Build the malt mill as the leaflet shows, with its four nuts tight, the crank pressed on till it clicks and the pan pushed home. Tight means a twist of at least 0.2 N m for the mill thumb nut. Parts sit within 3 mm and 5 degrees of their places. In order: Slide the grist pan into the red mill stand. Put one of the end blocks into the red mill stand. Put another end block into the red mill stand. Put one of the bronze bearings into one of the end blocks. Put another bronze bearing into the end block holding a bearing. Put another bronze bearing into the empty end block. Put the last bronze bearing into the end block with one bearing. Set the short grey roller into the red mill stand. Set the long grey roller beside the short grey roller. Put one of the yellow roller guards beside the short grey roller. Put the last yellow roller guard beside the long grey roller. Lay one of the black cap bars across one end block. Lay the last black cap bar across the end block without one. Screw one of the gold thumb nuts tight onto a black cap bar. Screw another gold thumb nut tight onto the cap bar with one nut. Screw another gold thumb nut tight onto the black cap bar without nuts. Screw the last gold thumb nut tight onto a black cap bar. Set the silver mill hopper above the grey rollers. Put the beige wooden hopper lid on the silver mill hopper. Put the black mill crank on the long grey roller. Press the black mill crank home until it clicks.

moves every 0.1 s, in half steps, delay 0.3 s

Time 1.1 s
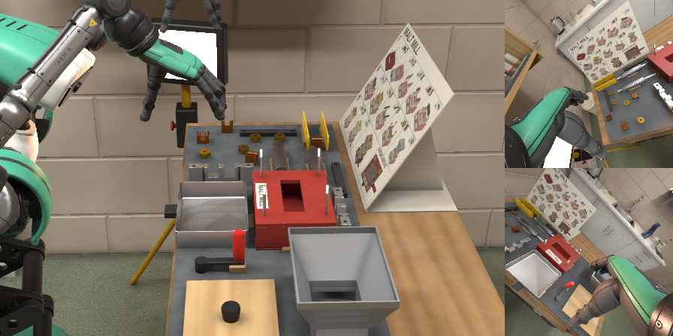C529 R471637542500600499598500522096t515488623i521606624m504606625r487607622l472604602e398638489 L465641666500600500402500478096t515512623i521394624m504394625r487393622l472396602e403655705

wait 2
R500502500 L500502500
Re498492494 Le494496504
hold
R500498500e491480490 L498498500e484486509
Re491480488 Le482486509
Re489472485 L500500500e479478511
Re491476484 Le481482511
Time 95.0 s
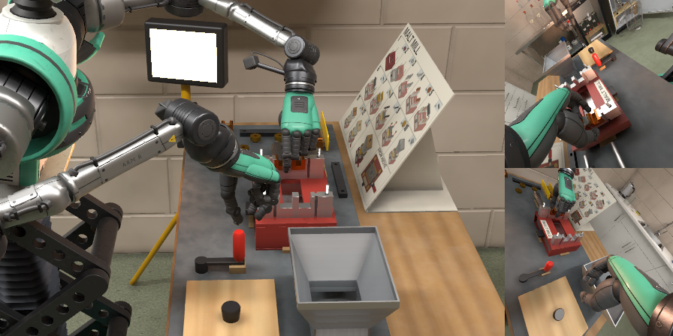C529 R497666512500600500580500560018t515531624i523563625m506564625r490540566l479539560e411631448 L517688598491600501498499600021t515478624i515428625m506456573r490461564l478460559e462624675

L498480500t500502500i500499500r500499501
L498460506e493478508
L495442514e489472513
L488430531e476472526
L478430551500500500500e461474539
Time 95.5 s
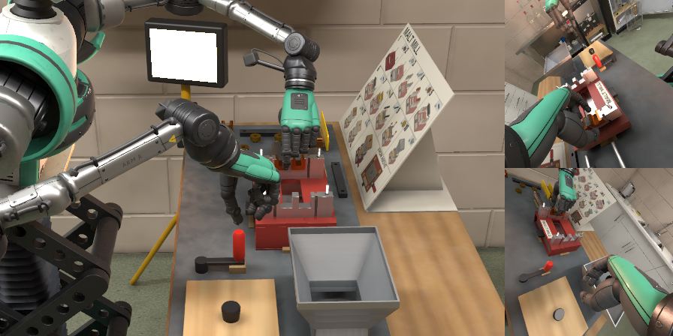C529 R497666512500600500580500560018t515531624i523563625m506564625r490540566l479539560e411631448 L516686598491600501498499600022t515479624i515427625m506456574r490460566l479461560e462624675

L469444574500500498500e446480550
L464464590500500498500e436494556
L459486599498500498500e430502555
L459506601500500498500
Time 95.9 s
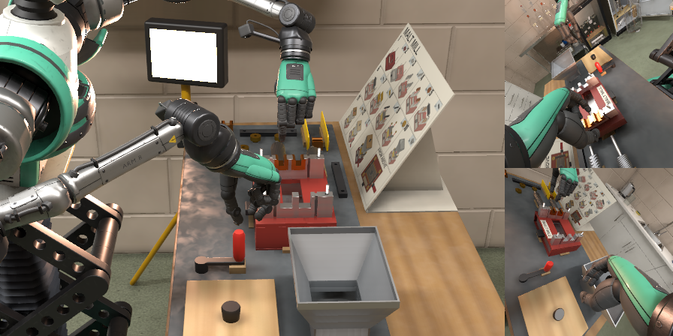C529 R497666512500600500580500560018t515531624i523563625m506564625r490540566l479539560e411632448 L514672605492600501498499600023t515480624i515427625m506456574r490460566l479461560e457618680

L459518601500500498500
L459528599500500498500
L459534597500500498500
L461538596500500498500
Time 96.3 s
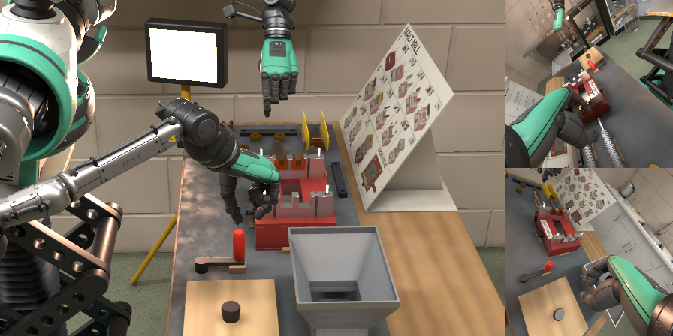C529 R497666513500600500580500560018t515531624i523563625m506564625r490540566l479539560e411631448 L506670626494600501497499600023t515480624i515427625m506456574r490460566l479461560e443618692

L462542594500500498500
L462546594
L464548592500500498500
L464552590500500498500
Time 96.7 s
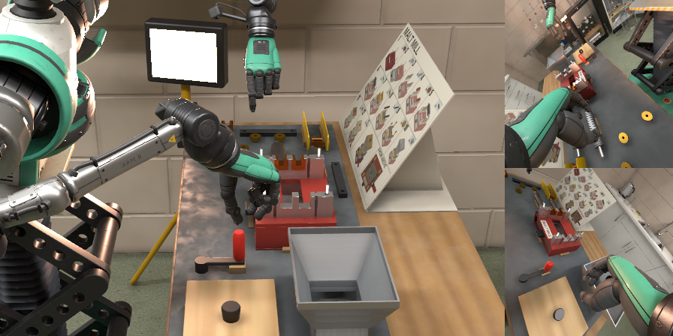C529 R497666513500600500580500560018t515531624i523563625m506564625r490540566l479539560e411631448 L499677646496600500497500600023t515480624i515427625m506456574r490460566l479461560e428622700

L464554588500500496500
L464554586
L469552574502498498500
L476550558502498498500
